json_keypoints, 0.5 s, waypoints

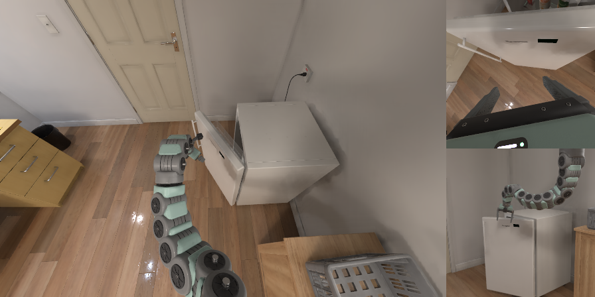R 703 250 867, 38 2 -93, -43 -88 -19, 110. Base. Camera 290 13 1580, 55 10 -83, 18 -98 0
{"arm": {"points": [657.3, 247.1, 978.5, 730.5, 306.8, 880.0, 674.5, 192.3, 854.8]}, "base": [0.0, 0.0, 0.000]}

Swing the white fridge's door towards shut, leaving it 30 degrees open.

{"done": true}
